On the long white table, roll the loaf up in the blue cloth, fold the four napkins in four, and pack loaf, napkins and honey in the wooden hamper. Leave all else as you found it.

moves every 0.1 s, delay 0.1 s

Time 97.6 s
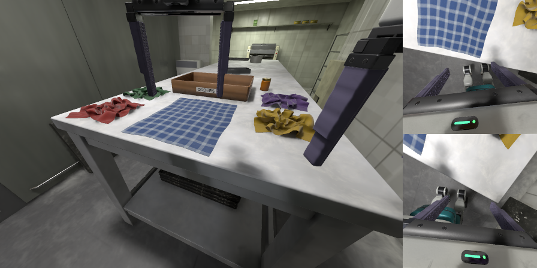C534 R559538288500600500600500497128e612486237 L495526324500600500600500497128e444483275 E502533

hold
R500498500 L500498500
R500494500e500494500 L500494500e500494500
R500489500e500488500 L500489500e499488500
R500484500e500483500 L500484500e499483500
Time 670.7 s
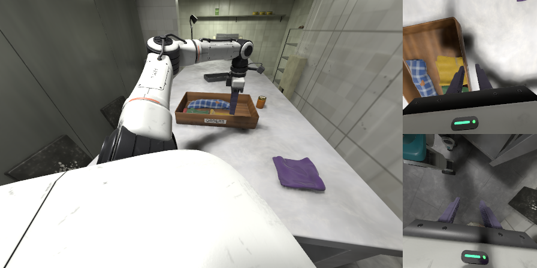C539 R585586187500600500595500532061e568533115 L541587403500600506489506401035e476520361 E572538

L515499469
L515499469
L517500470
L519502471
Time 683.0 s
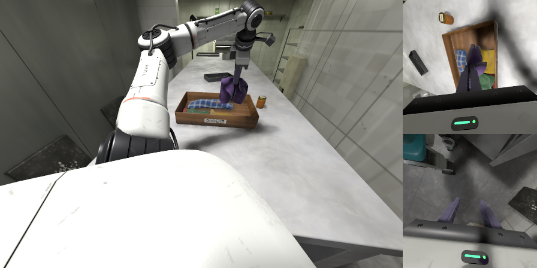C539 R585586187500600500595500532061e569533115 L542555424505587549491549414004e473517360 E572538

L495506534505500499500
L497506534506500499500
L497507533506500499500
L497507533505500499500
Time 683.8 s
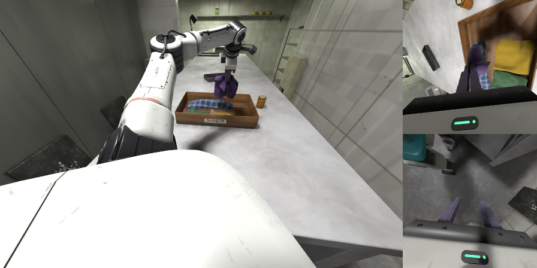C539 R585586187500600500595500532061e568533115 L538561453506579561492561422004e480519361 E572538

L499503519
hold
L501499500501500500500
hold
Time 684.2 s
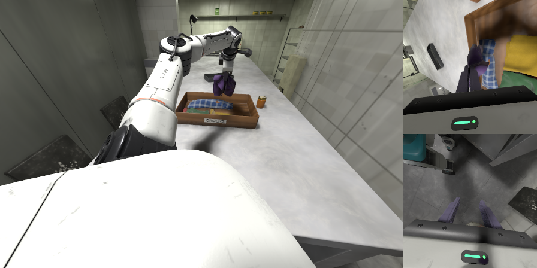C539 R585586187500600500595500532061e568533115 L537562462507576564492565424004e484521361 E572538

hold
hold
L498503514502500500500
L497506526504500500500
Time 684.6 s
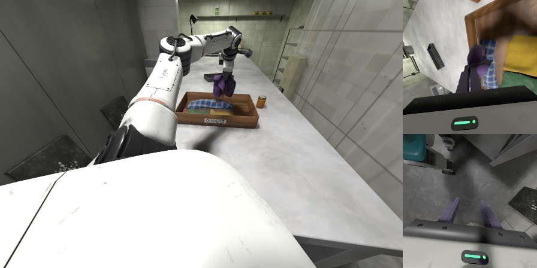C539 R585586187500600500595500532061e568533115 L537562462507576565492565425004e484520361 E572538

L499505520
hold
hold
hold
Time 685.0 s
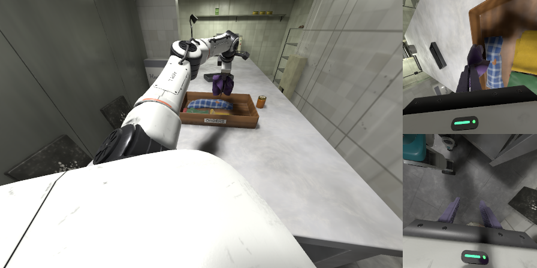C539 R585586187500600500595500532061e568533115 L536564469507574567492568427004e491523361 E572538

hold
hold
hold
hold
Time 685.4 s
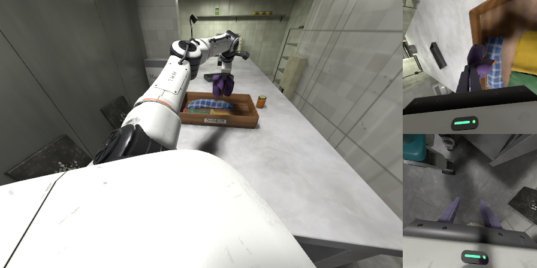C539 R585586187500600500595500532061e568533115 L536564469507574567492568427004e491523361 E572538

hold
hold
hold
hold
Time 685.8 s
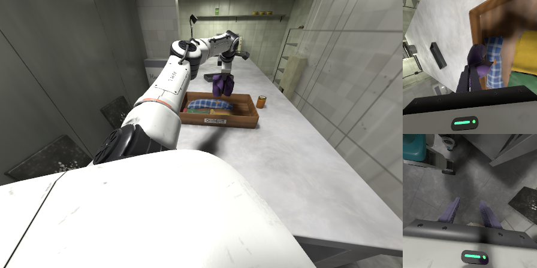C539 R585586187500600500595500532061e568533115 L536564469507574567492568427004e491523361 E572538

hold
hold
hold
hold
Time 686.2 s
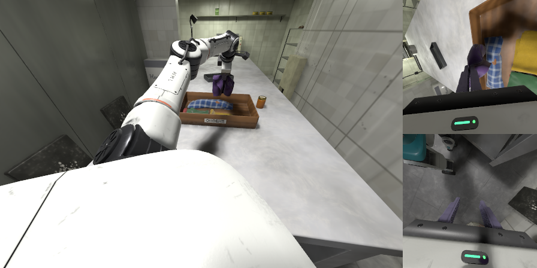C539 R585586187500600500595500532061e568533115 L536564469507574567492568427004e491523361 E572538

hold
hold
hold
hold
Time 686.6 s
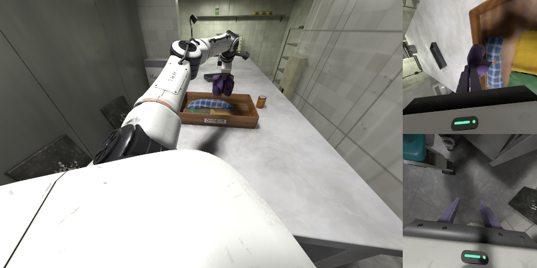C539 R585586187500600500595500532061e568533115 L536564469507574567492568427004e491523361 E572538

hold
hold
hold
hold
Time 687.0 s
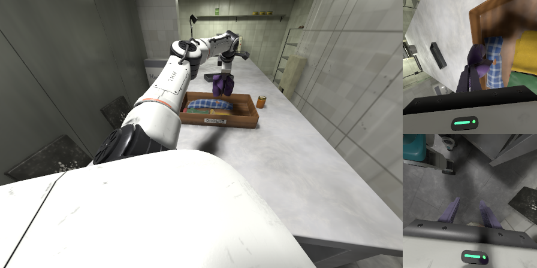C539 R585586187500600500595500532061e568533115 L536564469507574567492568427004e491523361 E572538

hold
L495502504502500499500
L489504507503500499500
L486505508503501499500
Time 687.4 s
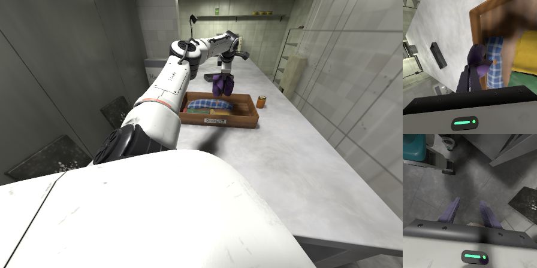C539 R585586187500600500595500532061e568533115 L535564470507573568492569428004e489523362 E572538

L487504508503501499500
L487503508503500500500
L487504508503500500500
L487504508503500499500
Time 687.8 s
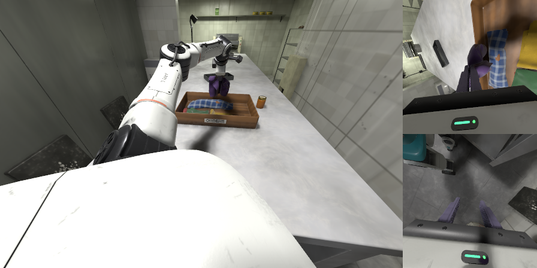C539 R585586187500600500595500532061e568533115 L529566473508570571492572431004e483525363 E572538

L487504508503500499500
L487504508504500500500
L488505507503500500500
L492507506502500499500
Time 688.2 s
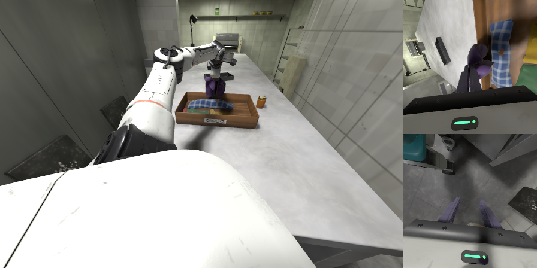C539 R585586187500600500595500532061e568533115 L524568477509566575493575434004e477527363 E572538

L496510504
L500513502501500500500
L503514501
L507512499
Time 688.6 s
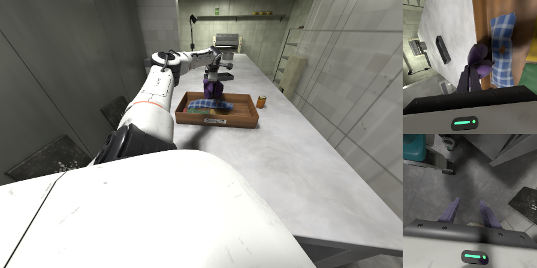C539 R585586187500600500595500532061e568533115 L521572479509564576493577436004e475530363 E572538

L511509496499500500500
L512507494498500500500
L513506494498500501500
L513506494498500501500
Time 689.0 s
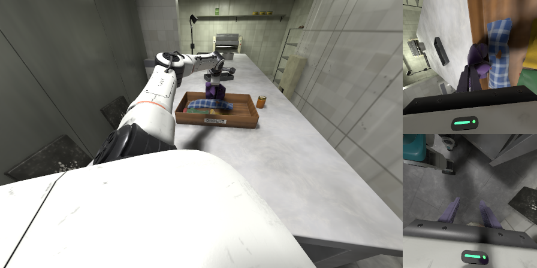C539 R585586187500600500595500532061e568533115 L525577477509565575493576435004e478530364 E572538

L514506494498500500500
L512505492497500500500
L510506489496500500500
L510506487495501500500
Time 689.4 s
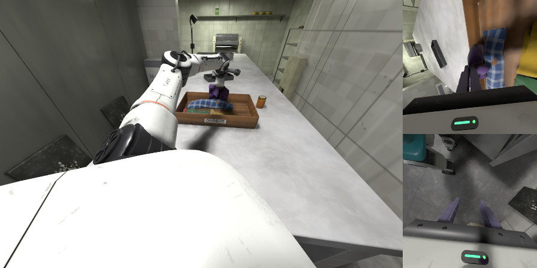C539 R585586187500600500595500532061e568533115 L531579475508568573493573433004e483529363 E572538

L509506487495500501500
L507506487495500501500
L505507486494500501500
L502507485494500500500
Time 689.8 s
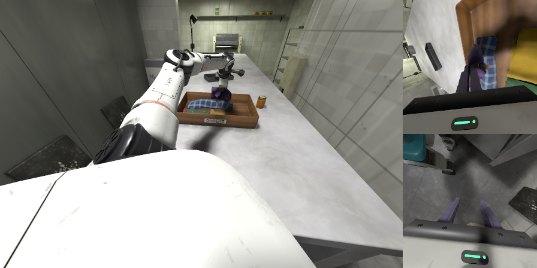C539 R585586187500600500595500532061e568533115 L535582469508573568492568427004e484528363 E572538

L500507484494500501500
L499507484494500501500
L500506485494500501500
L500504491496500500500
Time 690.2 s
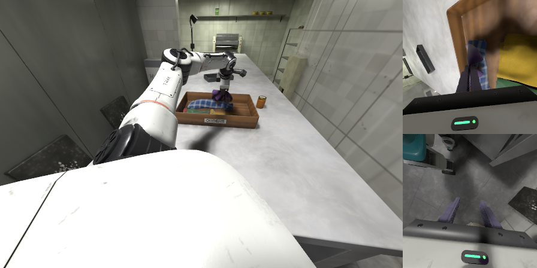C539 R585586187500600500595500532061e569533115 L536585462507579561491562422004e483528363 E572538

L500501497
hold
L500500500
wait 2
L499503493498500501500
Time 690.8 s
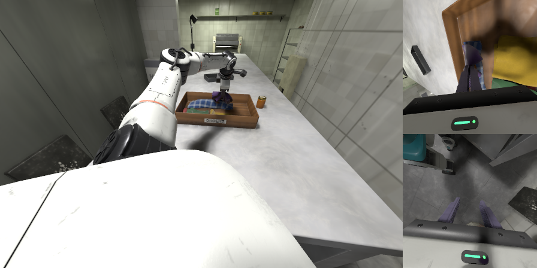C539 R585586187500600500595500532061e568533115 L536586460507581558491559419004e482528363 E572538

L498506487495500501500
L497508485494500501500
L498508484493500501500
L498508484493500501500
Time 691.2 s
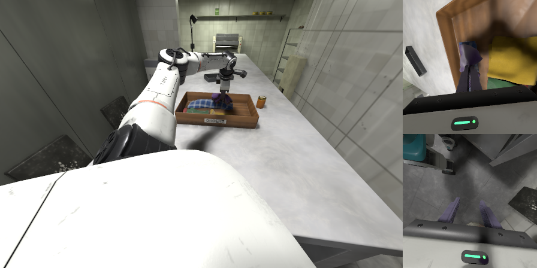C539 R585586187500600500595500532061e568533115 L535588455506584554491554416004e481528363 E572538

L497507484493500501500
L497507484494500501500
L498508484493500501500
L497508484492500502500
